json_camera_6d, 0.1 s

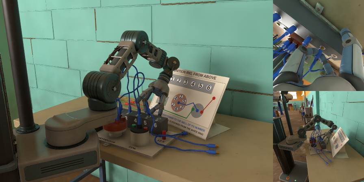R 59 91 1266, -44 86 -28, 71 14 -69, 9, tips 0 -14 156, 98 0 155, 0 14 157, -97 0 156. Base. Camera 529, -2 -96 -27
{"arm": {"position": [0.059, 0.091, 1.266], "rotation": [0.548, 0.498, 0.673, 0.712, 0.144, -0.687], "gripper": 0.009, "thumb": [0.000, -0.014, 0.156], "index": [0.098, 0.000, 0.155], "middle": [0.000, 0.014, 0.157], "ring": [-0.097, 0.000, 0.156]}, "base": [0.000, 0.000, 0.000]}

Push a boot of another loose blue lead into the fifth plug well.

{"arm": {"position": [0.062, 0.093, 1.270], "rotation": [0.583, 0.421, 0.695, 0.716, 0.139, -0.684], "gripper": 0.000, "thumb": [0.000, 0.004, 0.146], "index": [0.098, 0.000, 0.156], "middle": [0.000, -0.016, 0.135], "ring": [-0.097, 0.000, 0.156]}, "base": [0.000, 0.000, 0.000]}
